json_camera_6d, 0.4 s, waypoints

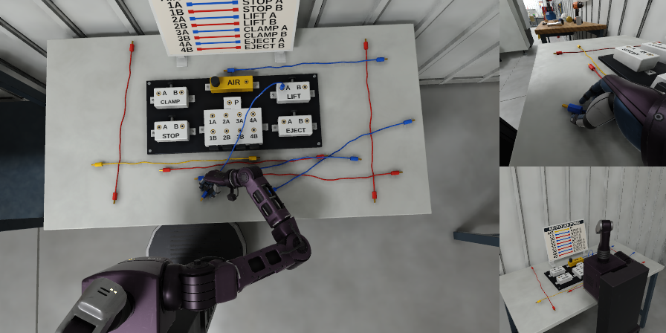R -149 89 1247, -38 62 69, -81 -58 7, 14, tips 13 21 105, 13 58 105, 6 36 62, -9 34 55, -18 33 50. Base. Camera 2113, -1 -11 -99
{"arm": {"position": [-0.149, 0.089, 1.247], "rotation": [-0.440, 0.536, -0.721, -0.814, -0.577, 0.068], "gripper": 0.014, "thumb": [0.013, 0.021, 0.105], "index": [0.013, 0.058, 0.105], "middle": [0.006, 0.036, 0.062], "ring": [-0.009, 0.034, 0.055], "little": [-0.018, 0.033, 0.050]}, "base": [0.000, 0.000, 0.000]}

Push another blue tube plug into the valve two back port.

{"arm": {"position": [-0.151, 0.092, 1.252], "rotation": [-0.439, 0.535, -0.722, -0.815, -0.576, 0.069], "gripper": 0.014, "thumb": [0.013, 0.021, 0.105], "index": [0.013, 0.059, 0.105], "middle": [0.006, 0.036, 0.062], "ring": [-0.009, 0.034, 0.055], "little": [-0.018, 0.033, 0.050]}, "base": [0.000, 0.000, 0.000]}
